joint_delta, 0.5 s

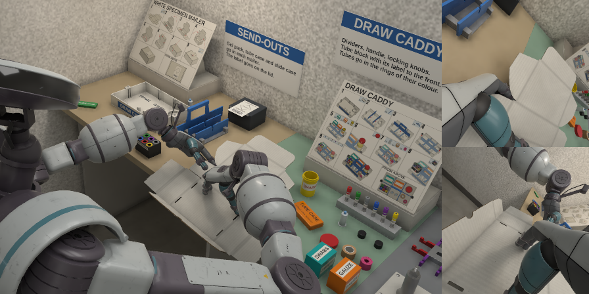R joints 84 29 -71 90 79 -56 -42, 752 46 894, 22 1 -98, 1 100 1, 119, tips 21 -13 152, 30 126 155, 6 130 155. L joints 58 35 -27 82 79 -66 68, 820 170 918, -10 -94 -33, -74 -15 65, 83, tips 21 -6 153, 29 -110 154, 6 -110 154. Torso joints 486. Base. Camera -224 -779 1963, 63 54 -56, 69 -72 7

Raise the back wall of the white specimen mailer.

R483492494471490525470500t500501500i500504499m500500500 L501499500497500500499499t500500500i501500501m500501500 B500500500
